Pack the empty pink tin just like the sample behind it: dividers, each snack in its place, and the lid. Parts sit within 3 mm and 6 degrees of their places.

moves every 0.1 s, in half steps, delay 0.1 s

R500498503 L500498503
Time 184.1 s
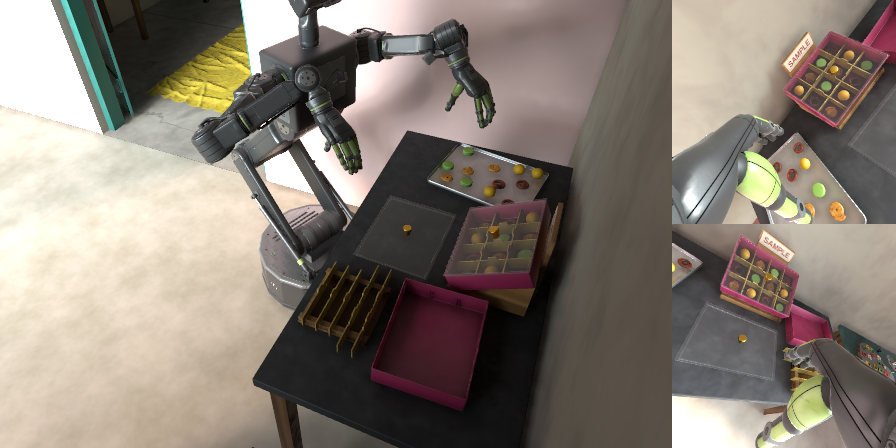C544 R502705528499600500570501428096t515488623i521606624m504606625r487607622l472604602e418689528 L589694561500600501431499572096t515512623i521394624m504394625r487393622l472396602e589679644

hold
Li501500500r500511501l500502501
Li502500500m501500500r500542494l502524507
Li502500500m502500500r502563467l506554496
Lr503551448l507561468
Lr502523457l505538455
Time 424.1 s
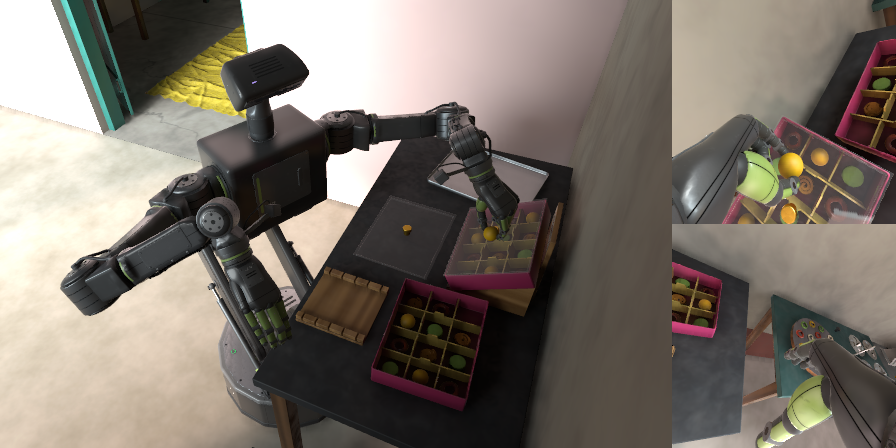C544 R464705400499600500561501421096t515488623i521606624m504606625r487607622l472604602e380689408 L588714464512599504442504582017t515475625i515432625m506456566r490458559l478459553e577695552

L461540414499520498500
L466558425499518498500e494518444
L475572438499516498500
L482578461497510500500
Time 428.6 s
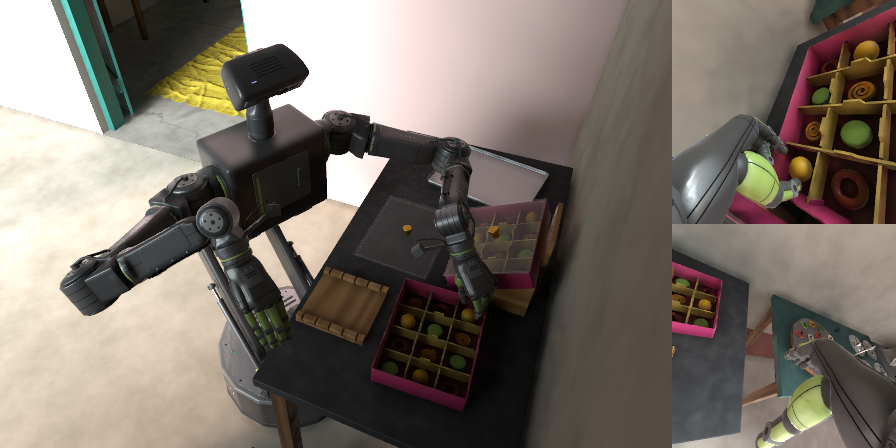C544 R464705400499600500561501421096t515488623i521606624m504606625r487607622l472604602e380689408 L577749438514599501461505592025t515481625i515425626m506456572r490460565l478460556e576709535

L498482501t500528498i500475498m500500502
L498486501t499523496i500484497l501501503
L496486495t499511497
L493486491502500499500t500503499l501501501
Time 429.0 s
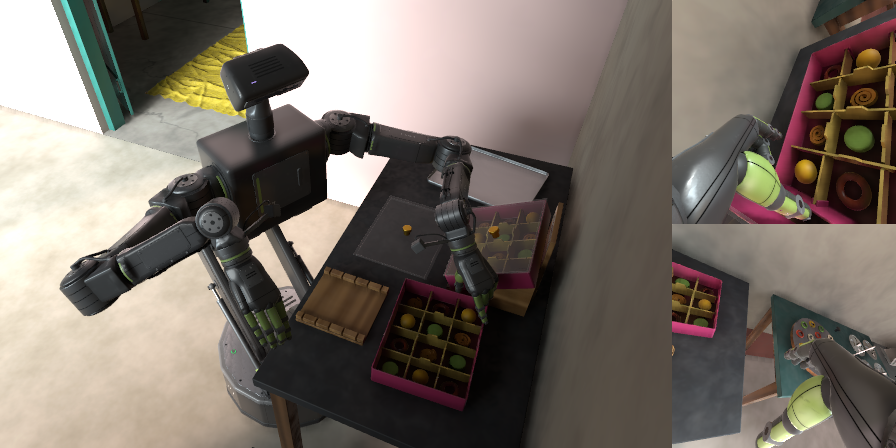C544 R464705400499600501561501421096t515488623i521606624m504606625r487607622l472604602e380689408 L577746438514599501461505592069t515512623i515399625m506456574r490460566l478460559e576708534

L489486489503500500500
L486488485504500502500
L485488481
L481488479504500502500
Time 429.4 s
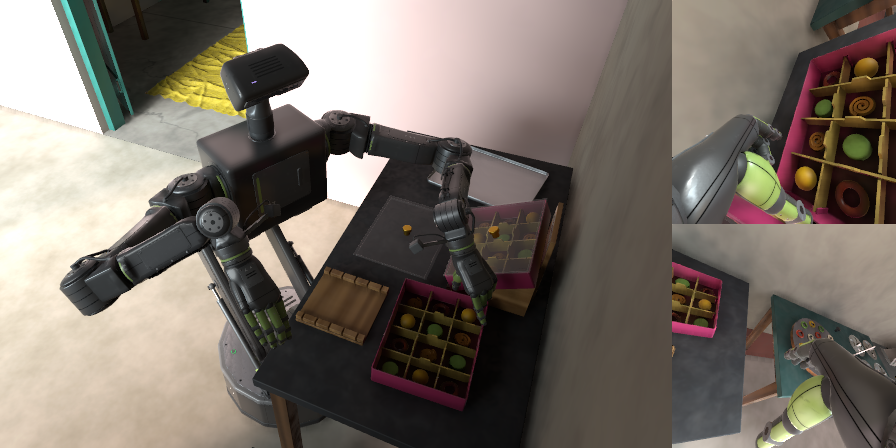C544 R464705400499600500561501421096t515488623i521606624m504606625r487607622l472604602e380689408 L575743435514599503461503592070t515512623i515399625m506456574r490460566l479461559e575707530

L484490480505500503500
L484490480507500505500
L485492481507498505500
L486494483508498504500
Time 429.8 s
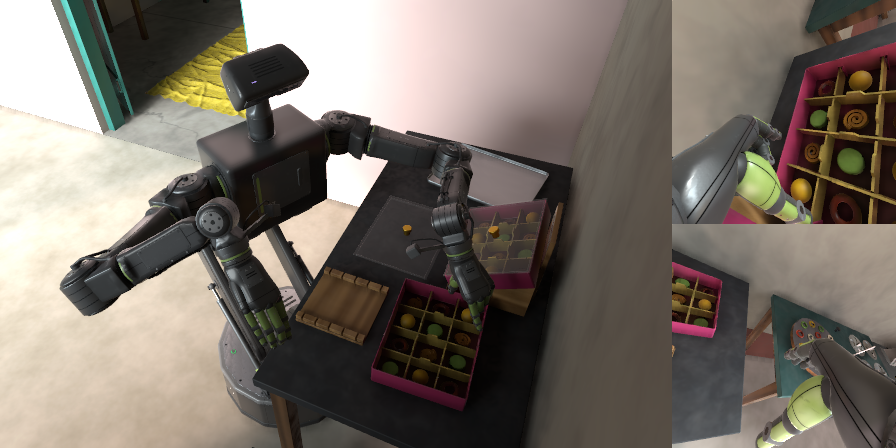C544 R464705400499600500561501421096t515488623i521606624m504606625r487607622l472604602e380689408 L571742430511599507461498592070t515512623i515399625m506456574r490460566l479461559e573706523

L489496486509500505500
L490498487509500505500
L491498489509500505500
L494498492512500506500
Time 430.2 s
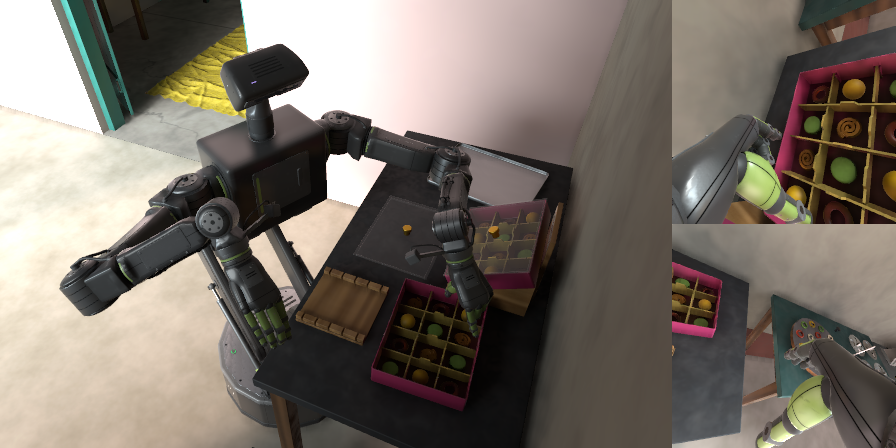C544 R464705400499600500561501421096t515488623i521606624m504606625r487607622l472604602e380689408 L568741427507599514461490591070t515512623i515399625m506456574r490460566l479461559e571704516

L495500494512500506500
L495500494509500505500
L498500494509500505500
L498498494511500507500
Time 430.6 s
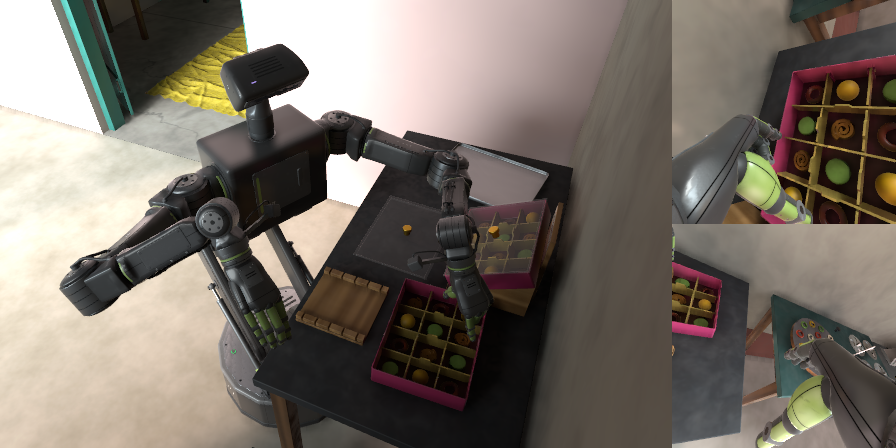C544 R464705400499600501561501421096t515488623i521606624m504606625r487607622l472604602e380689408 L567741424502597523461479590070t515512623i515399625m506456574r490460566l479461559e567702509

L496498495511500507500
L498498497511500507500
L499500498511500504500
L499500498509500505500
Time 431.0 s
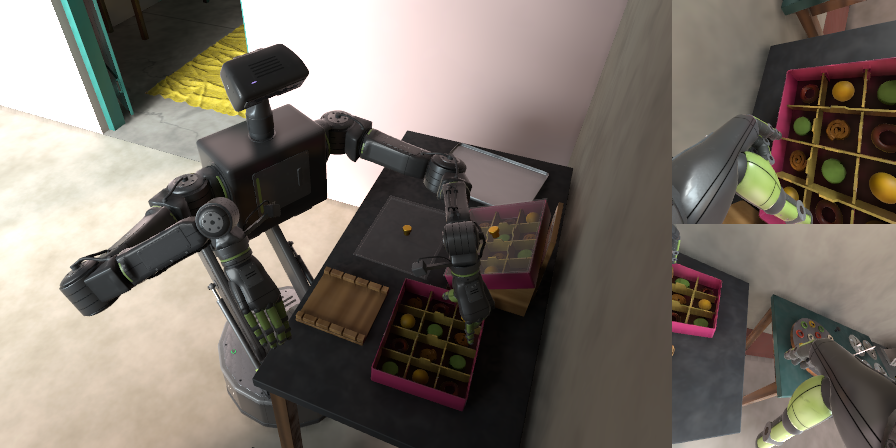C544 R464705400499600501561501421096t515488623i521606624m504606625r487607622l472604602e380689408 L566741423497595530463471588070t515512623i515399625m506456574r490460566l479461559e565701505

L500498500505500503500
hold
L500498503
hold
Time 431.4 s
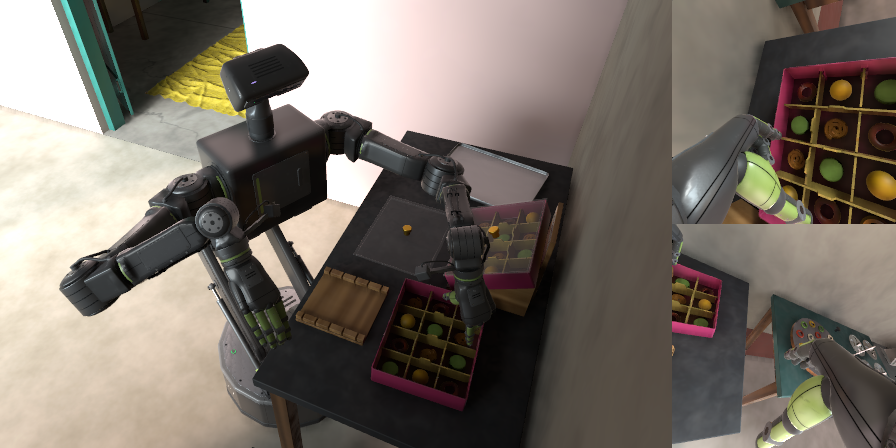C544 R464705399499600501561501421096t515488623i521606624m504606625r487607622l472604602e380689408 L566742423495594535464466587070t515512623i515398625m506456574r490460566l479461559e563701502

hold
hold
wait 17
L500508500
L501520494
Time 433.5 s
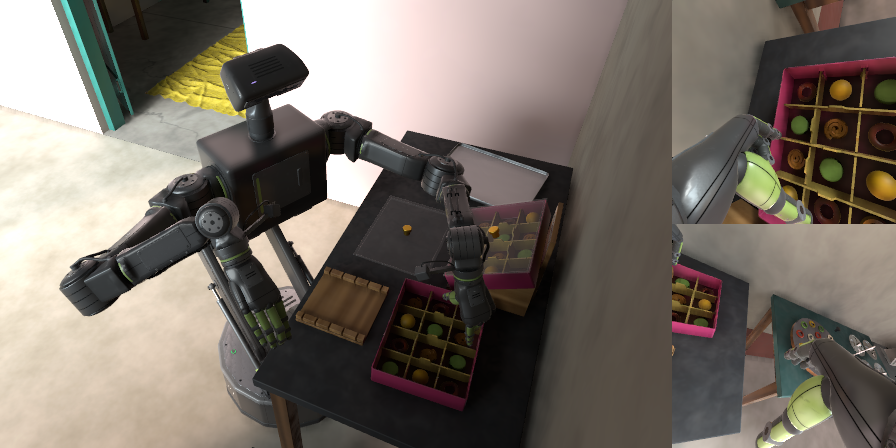C544 R464705400499600501561501421096t515488623i521606624m504606625r487607622l472604602e380689408 L566742423495594535463466587070t515512623i515398625m506456574r490460566l479461559e563701502

L500528497e498506497
L501532502
L501534502
L500534503
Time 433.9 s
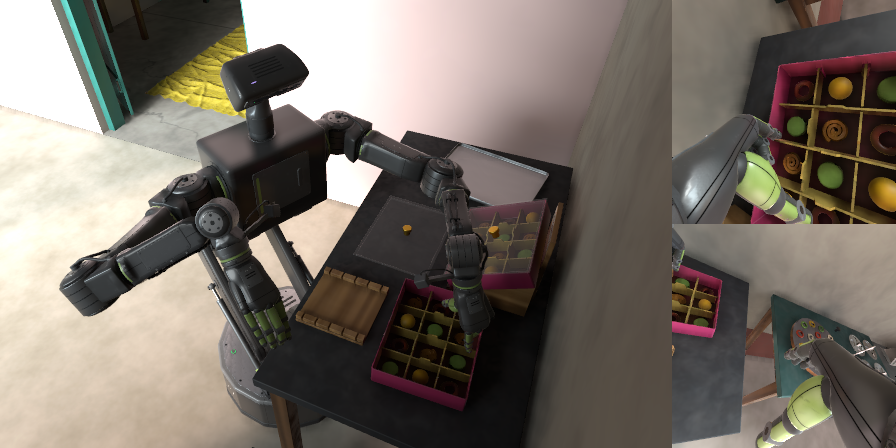C544 R464705399499600501561501421096t515488623i521606624m504606625r487607622l472604602e380689408 L566749422495594535464466587071t515512623i515398625m506456574r490460566l479461559e563704502

L500524503
L501514504
L500504503
hold
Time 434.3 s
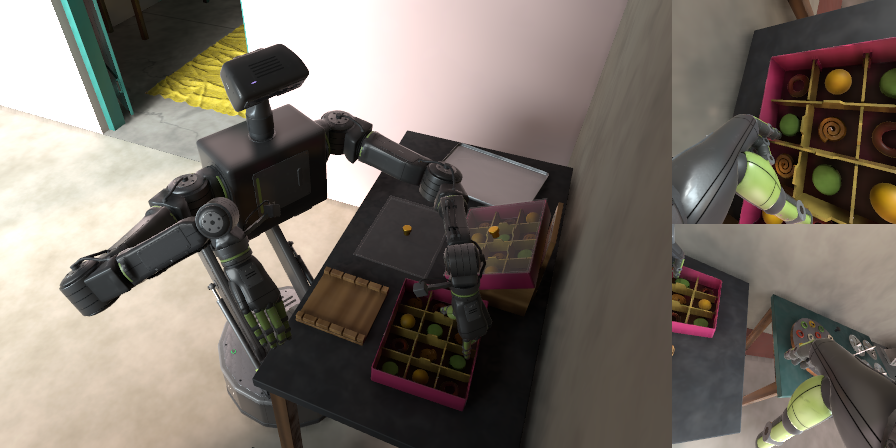C544 R464705400499600501561501421096t515488623i521606624m504606625r487607622l472604602e380689408 L566754422495594535463466587071t515512623i515398625m506456574r490460566l479461559e563706502

hold
hold
L498498501
L497498500
L496498501
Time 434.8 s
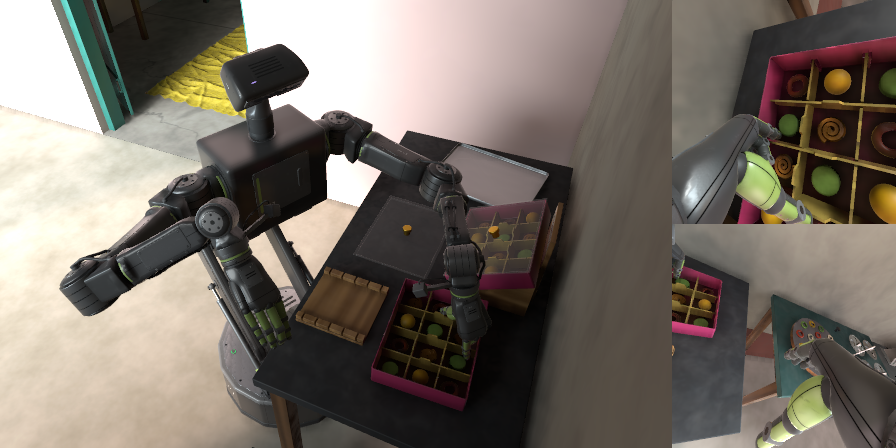C544 R464705400499600501561501421096t515488623i521606624m504606625r487607622l472604602e380689408 L565754422495594535464466587071t515512623i515397625m506456574r490460566l479461559e563706502

L496496501
Li501497499
hold
hold
Li500497499
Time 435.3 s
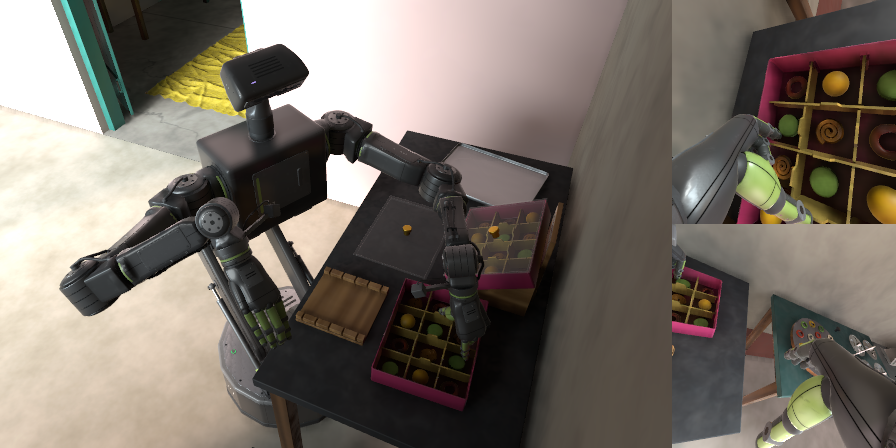C544 R464705400499600501561501421096t515488623i521606624m504606625r487607622l472604602e380689408 L565754421495594535463466587071t515512623i516397625m506456574r490460566l479461559e562706502

hold
hold
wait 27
L502492503
L504484505
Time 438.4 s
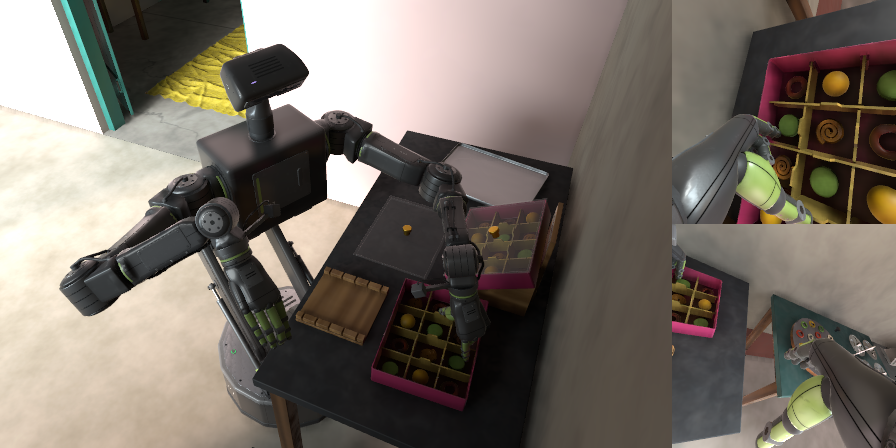C544 R464705400499600501561501421096t515488623i521606624m504606625r487607622l472604602e380689408 L565754421495594535464466587072t515512623i515395624m506456574r490460566l479461559e562706502

L504470505
L501458504
L501452504
L499452506
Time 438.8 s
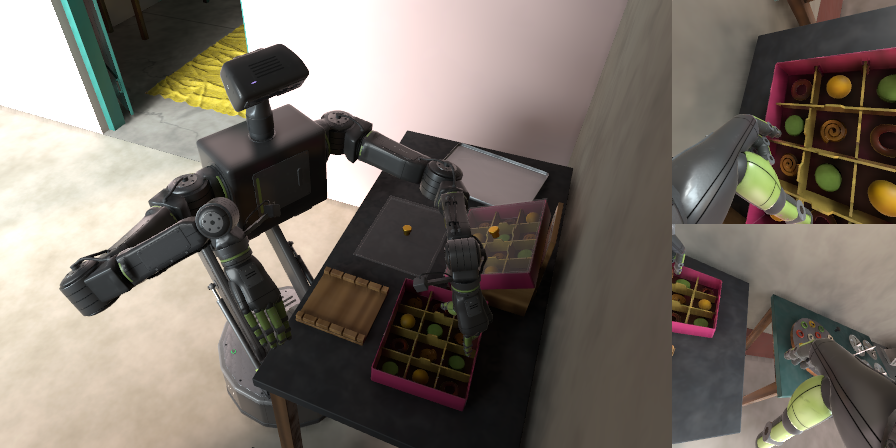C544 R464705400499600501561501421096t515488623i521606624m504606625r487607622l472604602e380689408 L565747422495594535464466587072t515512623i515395624m506456574r490460566l479461559e563702501

L496460518
L496470536501500502500
L492470562501500504500
L489468580502498506500e536490563
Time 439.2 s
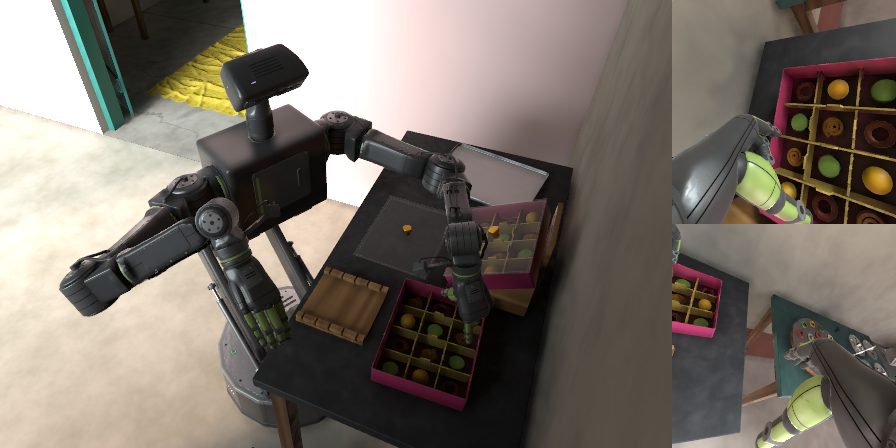C544 R464705399499600501561501421096t515488623i521606624m504606625r487607622l472604602e380689408 L565739425495594535464466587072t515512623i515395624m506456574r490460566l479461559e565700504

L485470595503498508500e537492573
L484472604503498508500
L487478609503500508500
L488486608505502509500
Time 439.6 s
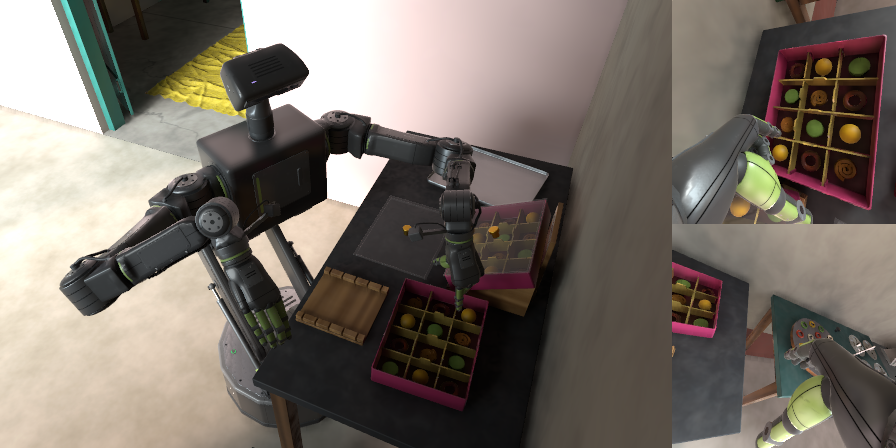C544 R464705400499600501561501421096t515488623i521606624m504606625r487607622l472604602e380689408 L561732448490593536464463586072t515512623i515395624m506456574r490460566l479461559e574699525

L491494599503500508500
L495500585502496506500
L501504566504494505500
L500504543
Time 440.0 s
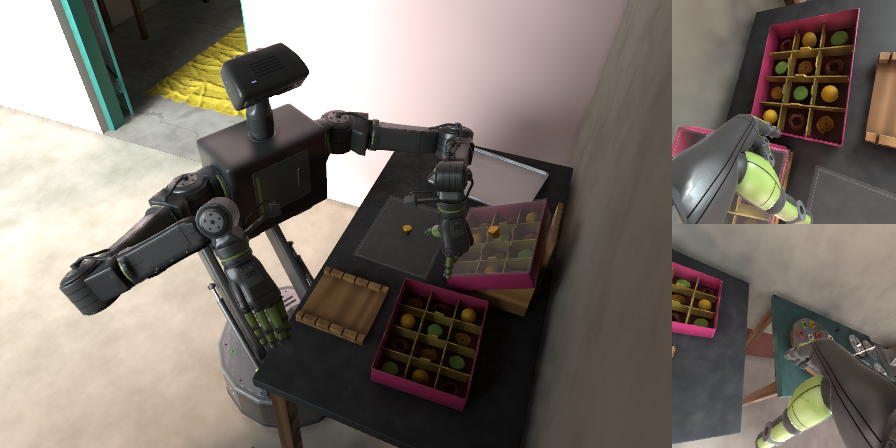C544 R464705400499600501561501421096t515488623i521606624m504606625r487607622l472604602e380689408 L559731468485592537465460585072t515512623i515395624m506456574r490460566l479461559e577701542

L499502521
hold
hold
hold
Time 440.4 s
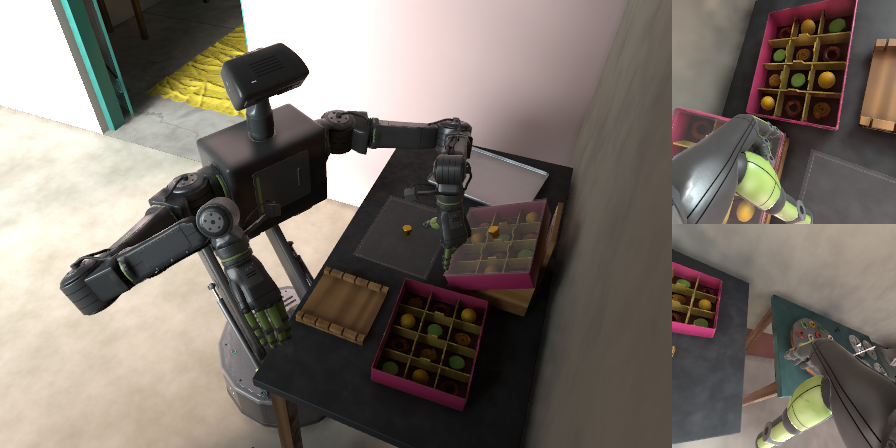C544 R464705400499600501561501421096t515488623i521606624m504606625r487607622l472604602e380689408 L559732472484591538464459584072t515512623i515395624m506456574r490460566l479461559e577701544

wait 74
Lm500500501
Li503499500m499499513
Li506499500m498485536
Li507500500m499453547
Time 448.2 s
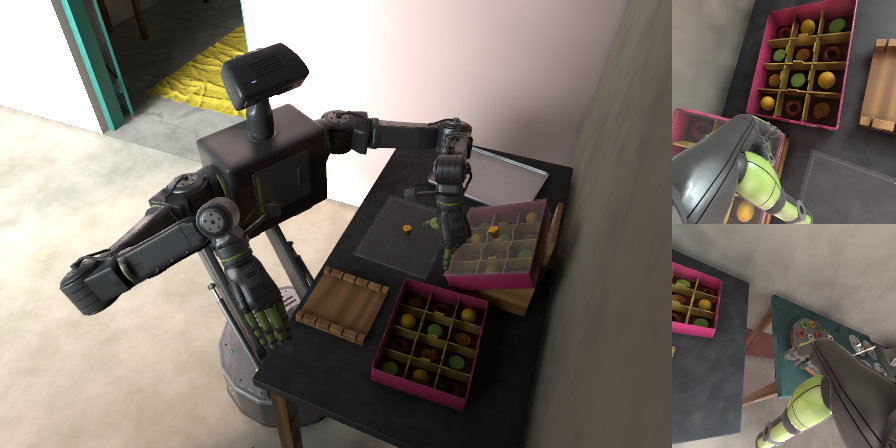C544 R464705400499600500561501421096t515488623i521606624m504606625r487607622l472604602e380689408 L559732472484591538464459584072t515512623i517394624m506457583r490460566l479461559e577701544

Li505500500m501441535
Lm502458513
Lm501477501
hold
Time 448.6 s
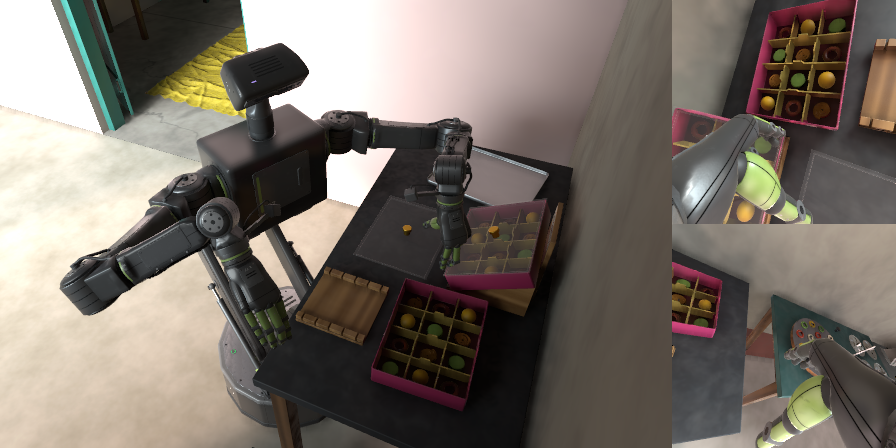C544 R464705400499600500561501421096t515488623i521606624m504606625r487607622l472604602e380689408 L559732472484591538464459584096t515512623i523398626m506402626r490460566l479461559e577701544

Lm500495500
hold
hold
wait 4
L494498518490510497500t500484502i501508500m500511500
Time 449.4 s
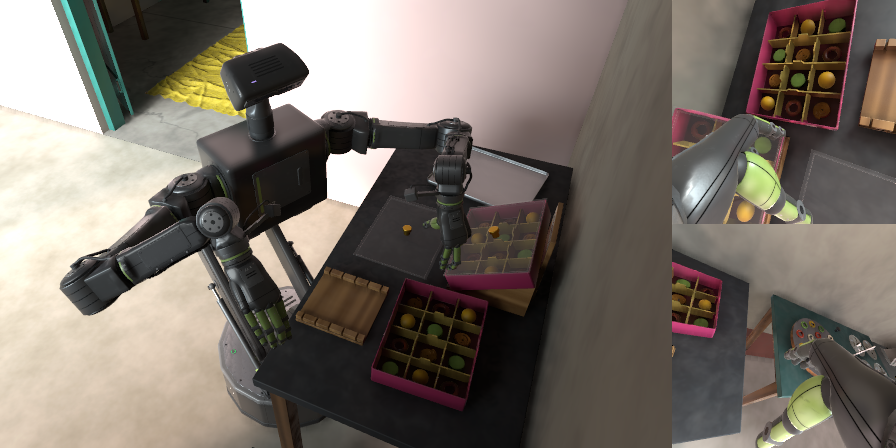C544 R464705400499600500561501421096t515488623i521606624m504606625r487607622l472604602e380689408 L559732472484591538464459584096t515512623i523398626m506393625r490460566l479461559e577701544

L489496534482520494500t500483502i501509500m500512500
L487496545479526493500t500485501i500509499m500512500
L486496547482528496500t500489500i500508499m500512500
L486496547482528496500t500489500i500511500m500512500
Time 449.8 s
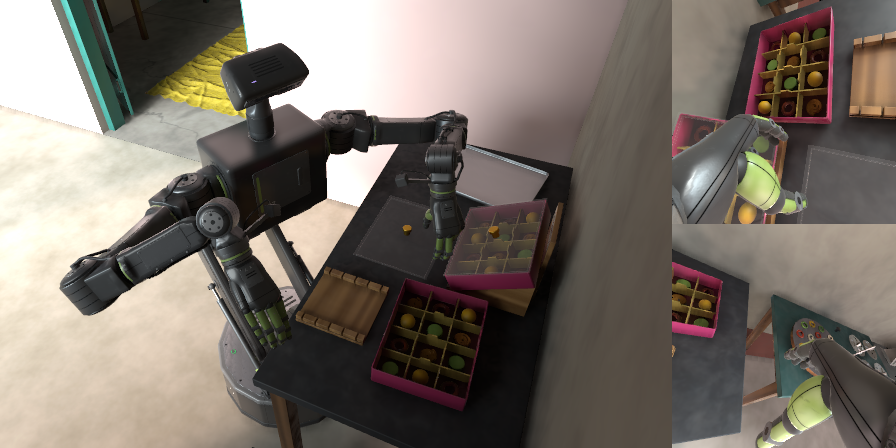C544 R464705400499600501561501421096t515488623i521606624m504606625r487607622l472604602e380689408 L557732479493596528477471593073t515495625i524408625m506406625r490460566l479461559e577701555

L485496550480530498500t500487500i500513500m500512500
L485496550482528499500t500489500i500512500m500512500
L487498548483528501500t500501500i500500499m500501500
L487504548484530502500t500497499i500502500m500503500r500500499l500500499
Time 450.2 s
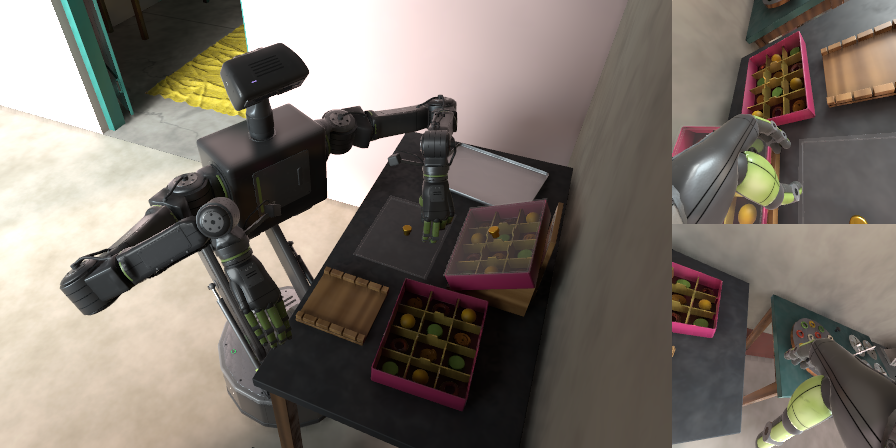C544 R464705400499600501561501421096t515488623i521606624m504606625r487607622l472604602e380689408 L554732490500599513501487599045t515482625i524423625m506422625r490460566l479461559e571699578

L487510548487530503500t500497500i500504500m500505500r500500501l500501500
L489514544490532500500t500497499i500503500m500503499r500499500l500500499
L489516541493532501500t500495499i500503500m500503499r500499498l500499498
L489518541494534502500t500499500m500501500r499500500l500500501
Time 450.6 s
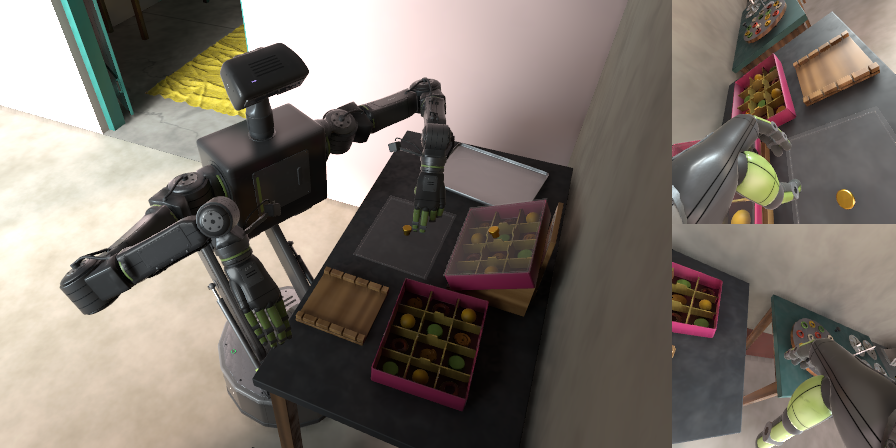C544 R464705400499600500561501421096t515488623i521606624m504606625r487607622l472604602e380689408 L551735500502600505525495597040t515479624i524425625m506425625r490459565l479461558e562694594

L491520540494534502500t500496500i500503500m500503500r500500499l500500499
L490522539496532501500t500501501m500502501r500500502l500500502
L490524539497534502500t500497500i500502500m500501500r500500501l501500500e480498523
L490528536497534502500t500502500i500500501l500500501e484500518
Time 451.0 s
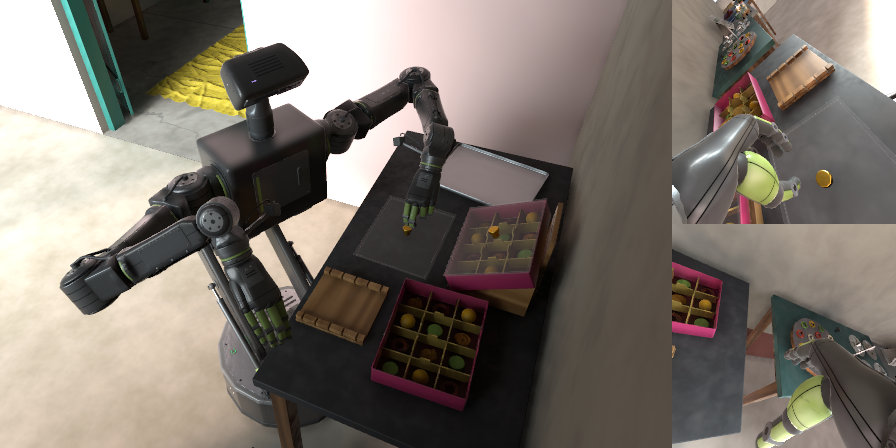C544 R464705400499600500561501421096t515488623i521606624m504606625r487607622l472604602e380689408 L549740508500600501549499587035t515478624i524428625m506427625r490460566l479461559e556691601

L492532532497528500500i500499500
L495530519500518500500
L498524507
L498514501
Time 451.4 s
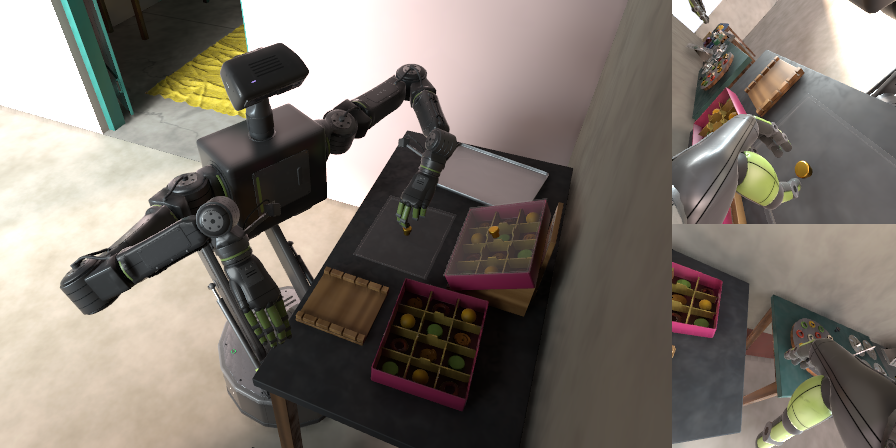C544 R464705400499600500561501421096t515488623i521606624m504606625r487607622l472604602e380689408 L548746513500600500561500579037t515479624i524427625m506427625r490460566l478461559e554691603

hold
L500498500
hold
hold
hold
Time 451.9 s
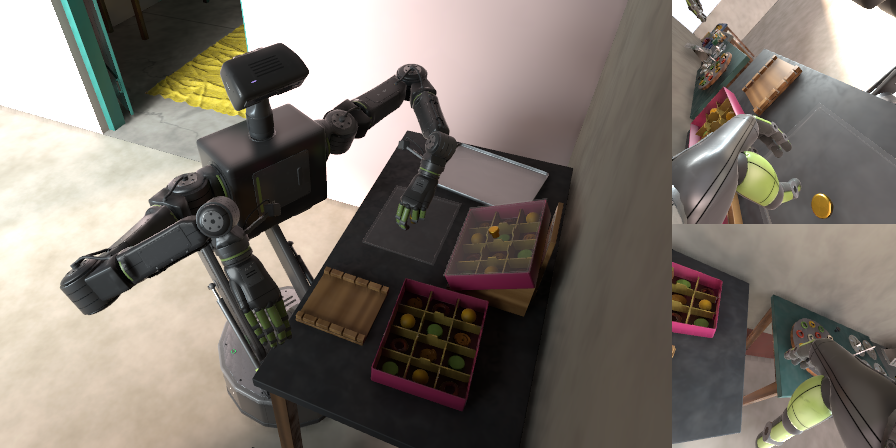C544 R464705400499600500561501421096t515488623i521606624m504606625r487607622l472604602e380689408 L548747513500600500561500579037t515479624i524427625m506427625r490460566l478461559e554690603

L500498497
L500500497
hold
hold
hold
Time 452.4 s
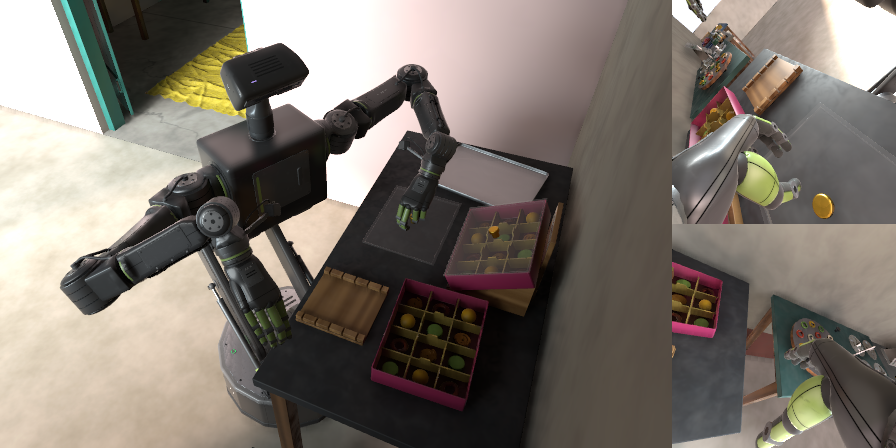C544 R464705400499600500561501421096t515488623i521606624m504606625r487607622l472604602e380689408 L548747513500600500561500579037t515479624i524427625m506427625r490460566l478461559e555691603

L504488512
L513480526500502500500
L519486541
L524496550500500500500
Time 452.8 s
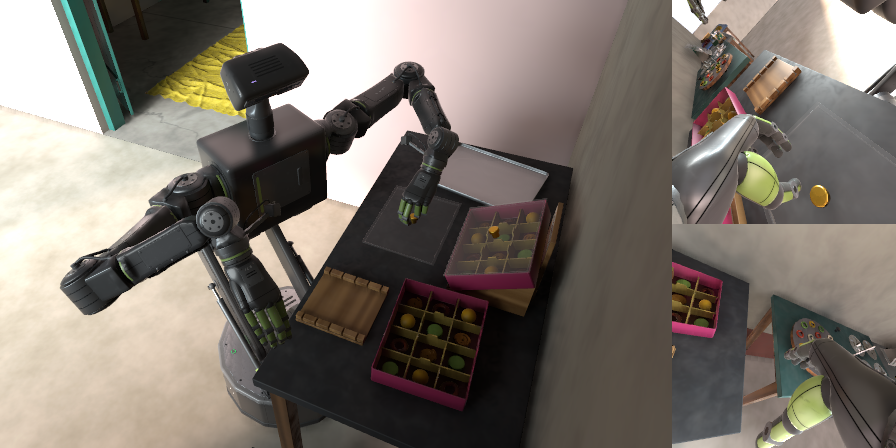C544 R464705400499600500561501421096t515488623i521606624m504606625r487607622l472604602e380689408 L550745516500600500561500579037t515479624i524427625m506427625r490460566l478461559e552689605

L522502544500498500500
L515506532
L507504515
L502500503
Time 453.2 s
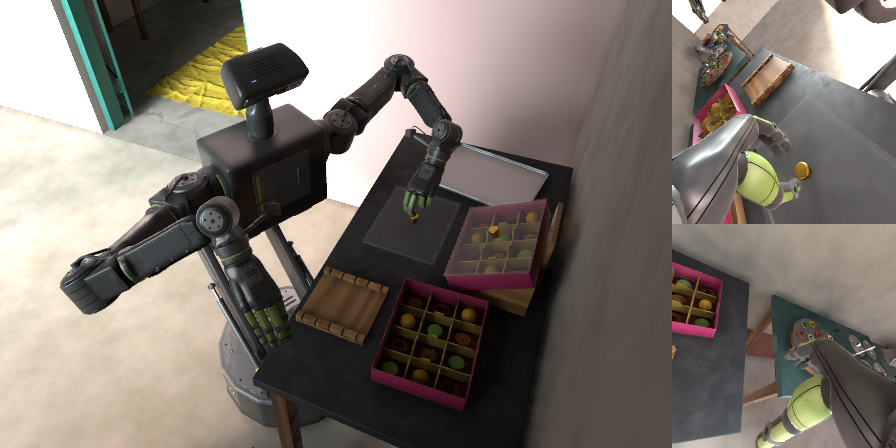C544 R464705400499600500561501421096t515488623i521606624m504606625r487607622l472604602e380689408 L554745525500600500561500579037t515479624i524427625m506427625r490460566l478461559e545686610

hold
hold
L499512498
L497526500
L498532501
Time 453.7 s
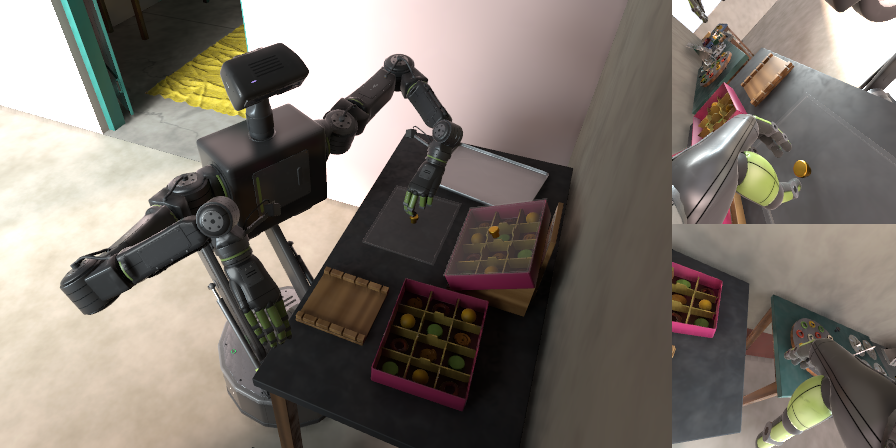C544 R464705400499600500561501421096t515488623i521606624m504606625r487607622l472604602e380689408 L554747525500600500561500579037t515479624i524427625m506427625r490460566l478461559e545686610

L500534500
L499532498
L499528498t500496500i500504500m500504500
L499520498
